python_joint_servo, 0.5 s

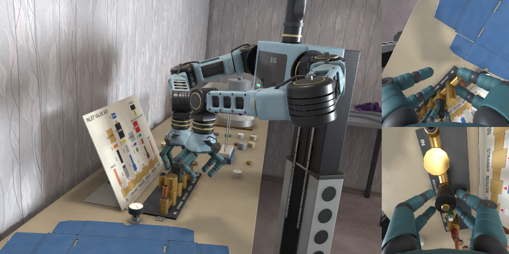R joints 71 21 -92 100 -109 84 -60, 402 -16 909, 0 0 -100, 77 -64 0, 38, tips 19 -27 131, 19 27 131, -19 28 131, -19 -27 131. L joints 80 55 -96 122 -102 81 77, 391 179 951, 0 0 -100, 99 17 0, 36, tips 19 26 111, 19 -26 111, -19 -26 110, -19 26 110. Torso joints 770. Base. Camera 696 1096 1348, -27 -93 -25, -96 27 7
right.servo_j([1.238, 0.366, -1.610, 1.741, -1.905, 1.474, -1.053])
right.gripper.move(0.038)
right.move_thumb(0.019, -0.027, 0.131)
right.move_index(0.019, 0.027, 0.131)
right.move_middle(-0.019, 0.028, 0.131)
right.move_ring(-0.019, -0.027, 0.131)
left.servo_j([1.399, 0.965, -1.670, 2.121, -1.787, 1.414, 1.348])
left.gripper.move(0.036)
left.move_thumb(0.019, 0.026, 0.111)
left.move_index(0.019, -0.026, 0.111)
left.move_middle(-0.019, -0.026, 0.110)
left.move_ring(-0.019, 0.026, 0.110)
torso.move(0.770)
base.move(0.000, 0.000, 0.000)

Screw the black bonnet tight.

right.servo_j([1.340, 0.358, -1.719, 1.739, -1.825, 1.389, -2.387])
right.move_ring(-0.019, -0.028, 0.131)
left.move_middle(-0.019, -0.026, 0.111)
left.move_ring(-0.019, 0.026, 0.111)
